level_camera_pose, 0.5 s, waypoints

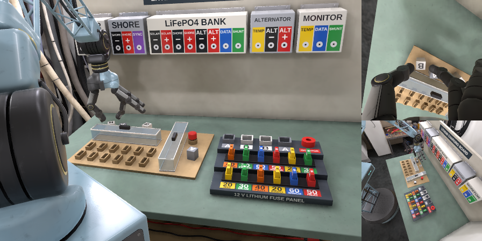R -300 454 1099, 4 100 0, 99 -4 15, 36, tips 0 -31 175, 30 125 157, 0 28 178, -30 124 157. Camera 527, -3 41 91, 100 6 0
R425614525504600500599496515036t500500500i500500500m500500500r500500500

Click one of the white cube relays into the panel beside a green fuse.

R425618523504600500598496517036
